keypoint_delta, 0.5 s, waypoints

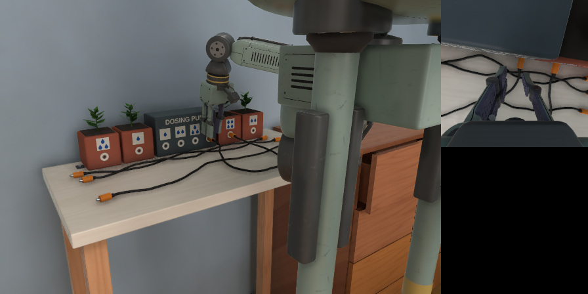R -26 242 1010, -11 97 21, 75 -6 66, 29. Base. Camera 315, 0 28 96, 100 1 0

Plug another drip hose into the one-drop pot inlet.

R416487381486494514442475540 B500500500
